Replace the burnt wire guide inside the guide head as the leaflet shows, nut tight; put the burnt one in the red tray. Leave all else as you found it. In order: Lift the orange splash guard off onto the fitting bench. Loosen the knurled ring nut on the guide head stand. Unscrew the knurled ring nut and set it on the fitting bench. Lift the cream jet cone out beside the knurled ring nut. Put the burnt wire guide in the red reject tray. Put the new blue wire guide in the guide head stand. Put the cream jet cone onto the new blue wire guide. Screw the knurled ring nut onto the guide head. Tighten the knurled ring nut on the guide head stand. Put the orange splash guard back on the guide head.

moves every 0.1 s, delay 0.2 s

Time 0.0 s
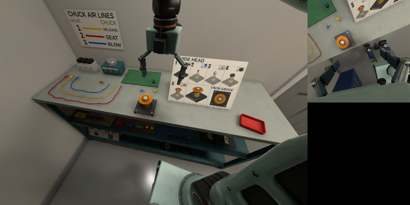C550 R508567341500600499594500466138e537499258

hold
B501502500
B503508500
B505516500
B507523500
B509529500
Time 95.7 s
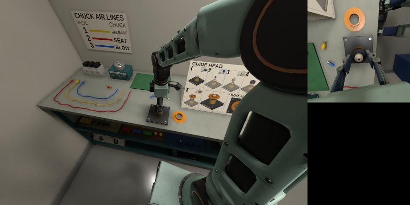C550 R508618345500600500480500402053e533503274

R501500501501553500500
R501499501500538500500
R501499502500521500500
R501499502500513500500
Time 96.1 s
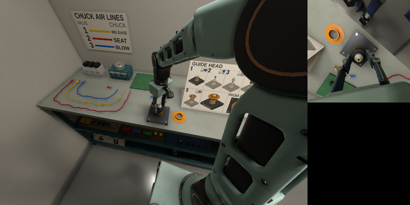C550 R508618345500600500421500439053e531503273

R501500501501512500500
R501500501501512500500e492500497
R501500501500512500500e483501495
R501500501500512500500e476502494
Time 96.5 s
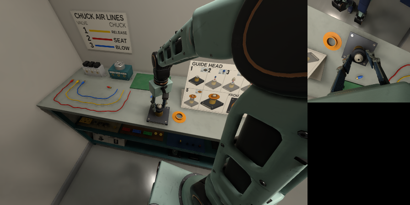C550 R508618345500600500409500459053e530503273

R501500501500511500500e473504493
R501500501500511500500e472505493
R501500501500509500500e478504495
hold
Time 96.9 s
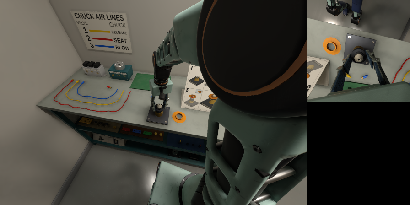C550 R508618345500600500403500474053e522503270

R501500501500501500500
hold
hold
R501500501501500500513
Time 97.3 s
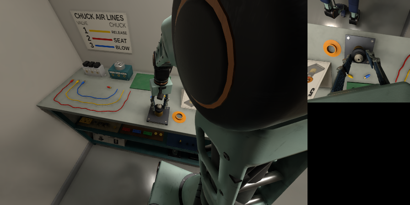C550 R508618345500600499402500481053e516505269

hold
R501500501500499500500
hold
R499500500500489500500
R499500500500466500500
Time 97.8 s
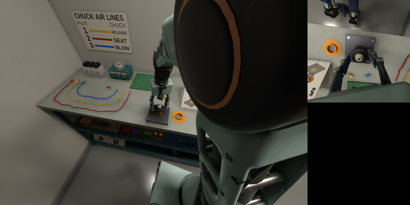C550 R509618346500600500402500480066e516504269

R500500500500449500500
R500500500500443500500
R500500500500443500500
R500500500500442500500
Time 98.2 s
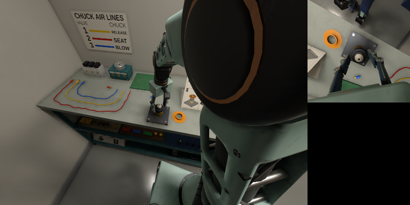C550 R509618345500600500427500432066e520504270

R500500500501443500500
R500500500501443500500
R500499499500443499500
R500500500500443499500e503500501
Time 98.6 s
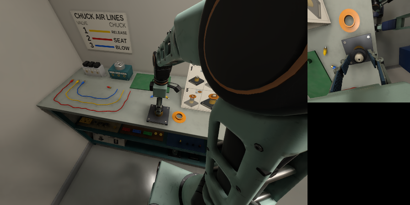C550 R508618345500600500505500400066e524503271

R500500500500443500500
R500500499499443500500
R500500500500442500500
R499500500500443500500
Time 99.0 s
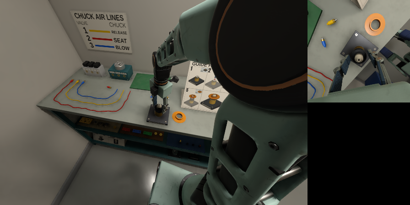C550 R508618345500600500573500431066e525503271

R500500500500442499500
R500500500500442499500
R500500500500443500500
R500500500500442500500
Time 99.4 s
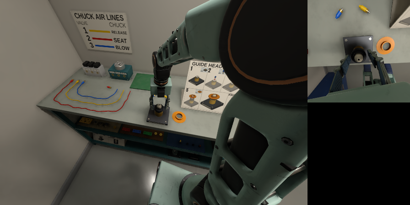C550 R508618345500600500598500522066e528503272

R500500500500443500500
R500500500500443500500
R500500500500443499500e501500500
R500500500500442499500
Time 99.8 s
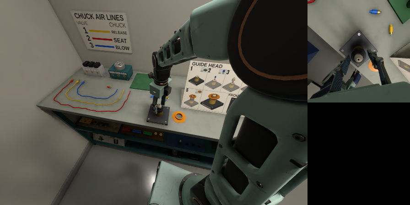C550 R508618345500600500546500589066e530503273

R499500500500443500500
R500500500500444500500
R500500500500444500500
R500500499500442500500
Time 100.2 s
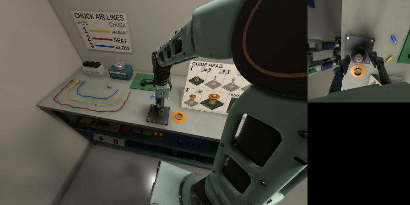C550 R508618345500600500461500592066e531503273

R500500500500442500500
R500500500500442499500
R500500500500451499500
R500500500500469500500
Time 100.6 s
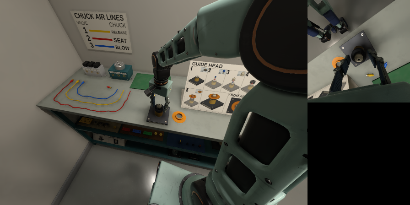C550 R508618345500600500408500540066e533503274

R501500500500483500500
R500500500500488500500
R500500500500489500500
R500500500500488500500e508500503
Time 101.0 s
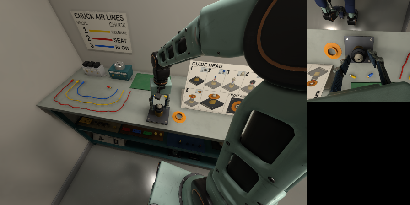C550 R508618345500600500401500488066e534503274

R500501499500488500500e519501507
R501501500500489500500e525503509
R501500500500488500500e526504511
R499499500500489500473e525505510
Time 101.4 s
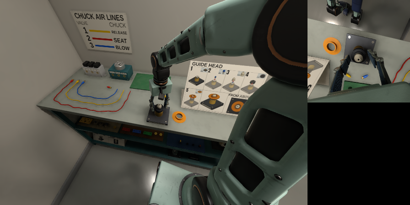C550 R508618345500600500404500471066e538503276

R499500500500493500500
hold
hold
hold
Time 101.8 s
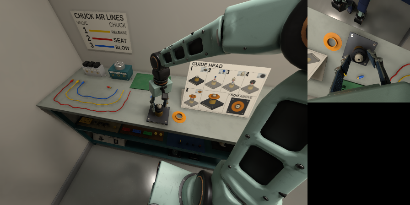C550 R508618345501600500410501457058e547505279

hold
hold
hold
R500500500500523501500
R500500501500545501500
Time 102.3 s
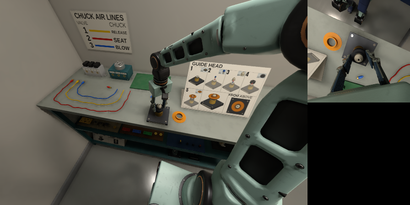C550 R508618345501600500410500456052e547505279

R500500501500554501500
R500500501500554501500
R500500501500554501500
R501500501501554501500
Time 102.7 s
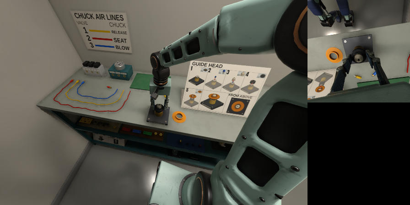C550 R508618345500600500402501519052e545504278

R501500501501554501500
R501500501501554501500
R501500501501554500500
R501500500501553500500
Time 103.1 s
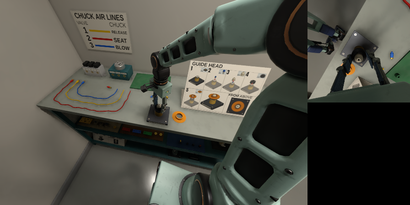C550 R508618345500600499447500585052e542503277

R501500500501553501500
R501500500501555501500
R501500500501554500500
R501500500500554500500
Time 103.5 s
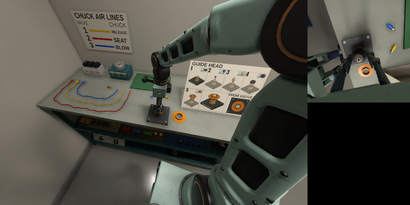C550 R508618345499600500525501597052e540503276

R501500500500554500500
R501500500500554500500
R501500500500554500500
R501500500500554500500
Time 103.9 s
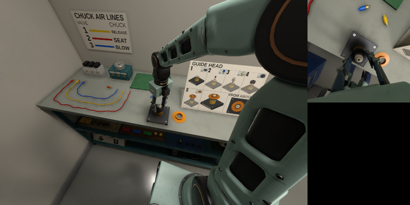C550 R508618345500600500592500539052e537503275

R501500500500554500500
R501500500500553500500
R501500500500554500500
R501500500500554500500
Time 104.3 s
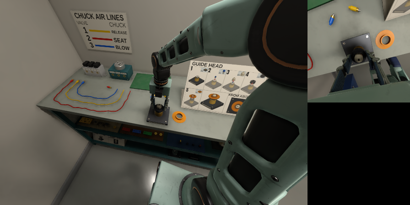C550 R508618345500600500595500468052e536503275

R501500500500554501500
R500500501501553501500
R500500501501554500500
R500500501501553500500
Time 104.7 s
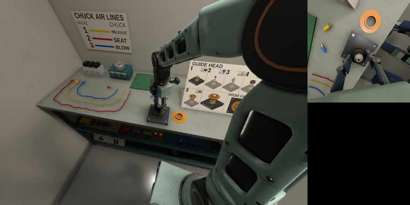C550 R508618345500600499542499409052e534503274

R501500501501545500500
R501500501501536500500
R501500501501527500500
R500500501501523500500
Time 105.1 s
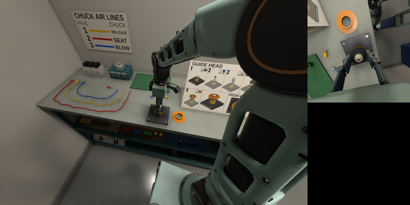C550 R508618345500600499466500406052e532503274

R500500501501520500500
R501499501501517500500
R501499501501514500500
R500499501501512500500
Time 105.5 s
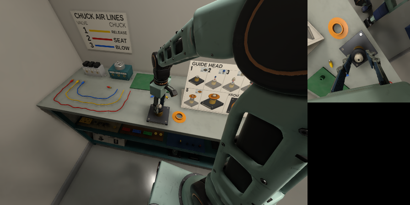C550 R508618345500600500439500421052e531503273

R500500502501511500500
R500500502500511500500
R500500502500512500500
R500500502500512500500
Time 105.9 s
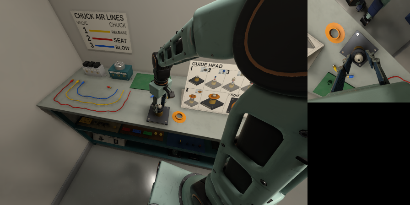C550 R508618345500600500427500431051e531503273

R500500502501509500500
R500500500500500500500
R500500500500497500500
hold
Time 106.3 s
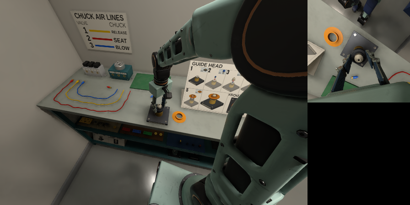C550 R508618345500600500420500441051e531503273

hold
hold
R500500500500501500500
R500500500500505500500
hold
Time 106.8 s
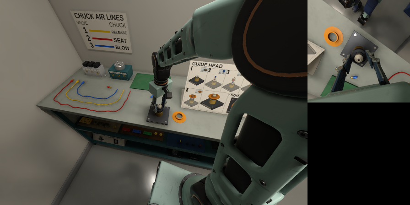C550 R508618345500600500420500440051e531503273

hold
R500500500500502500518
hold
hold
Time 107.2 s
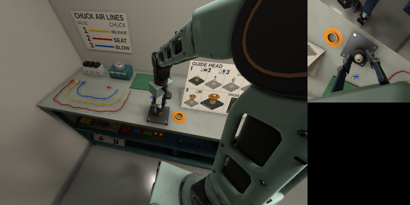C550 R508618345500600500419500442052e531503273

hold
hold
hold
R500497500500492500500
R500493500500481500500
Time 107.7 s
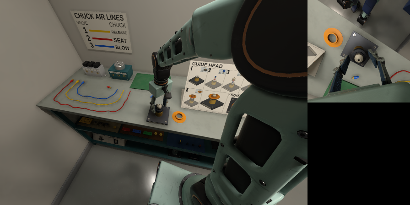C550 R508618345500600500418500443070e531503273

R500488500500467500500
R500483501500457500500
R500478500500453500500
R502474500500452500500
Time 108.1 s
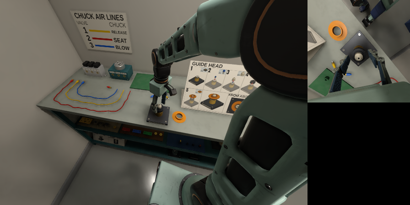C550 R508614345500600500444500417070e532502272

R513476499500451500500
R527483497500451500500
R538494496500452500500
R542503496500452499500
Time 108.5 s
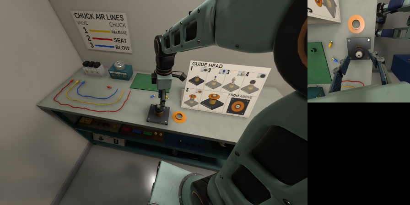C550 R512604345500600500513500401070e535501267

R542513496499452499500
R540520496499451499500
R534528497500451499500
R526532497500452499500
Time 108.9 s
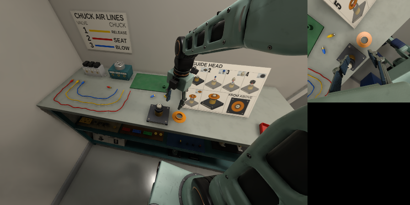C550 R532608343500600500581500442070e539500264

R516532498500451499500
R508527500500454499500
R504520500500464499500
R502513499500475500500
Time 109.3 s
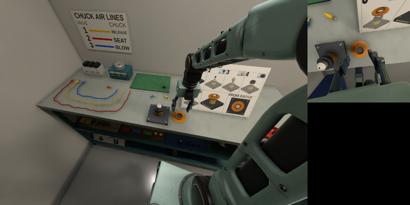C550 R540620342500600500600500502070e541501268

R500506499500487500500
hold
hold
hold
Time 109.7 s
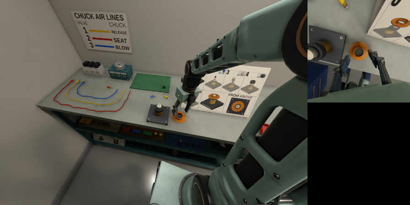C550 R541625342500600499594500534070e542502272

R500507501
R500514501
R500519500
R500519499501500500500
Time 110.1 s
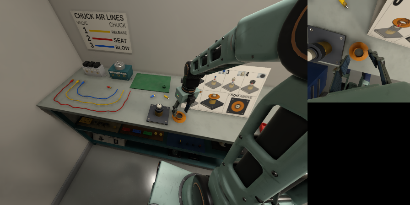C550 R540627342500600500594500533070e542502273

R500515500
R500509500
hold
hold
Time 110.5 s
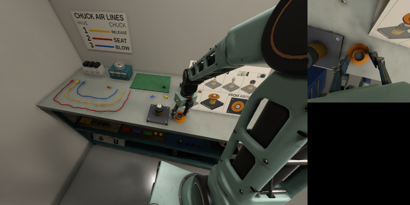C550 R541634342500600500594500533070e542503277

R500500500500500500463
hold
hold
hold
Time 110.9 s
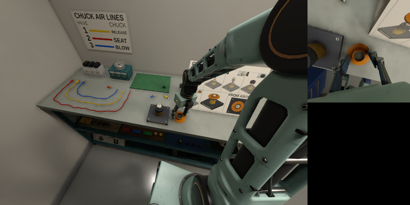C550 R541635342500600500594500533057e542504278

hold
hold
hold
hold
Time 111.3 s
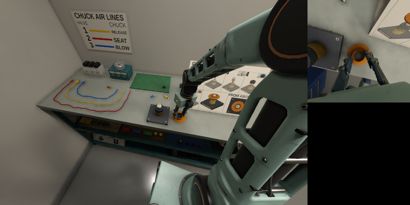C550 R541635342500600500594500533045e542504278

R500498500
R500495500
R500491500
R500487500
R499481500
R498475500
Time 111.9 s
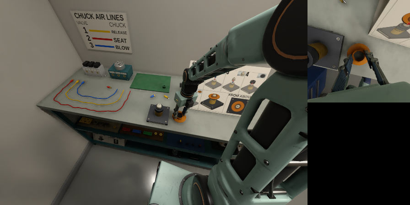C550 R541633342500600500594500533045e542503276

R495468501
R490463501
R483462502
R475463503
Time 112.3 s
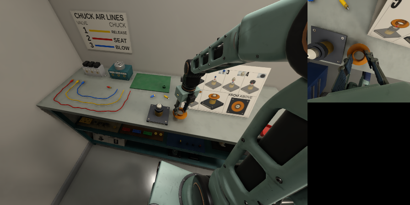C550 R539622342500600501594500533045e541501269

R468469503
R463475504
R459484505
R458493505
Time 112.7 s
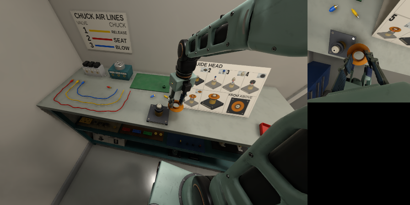C550 R529606343500600501594500533045e540500263

R463503504
R472512503
R486517502
R496518500
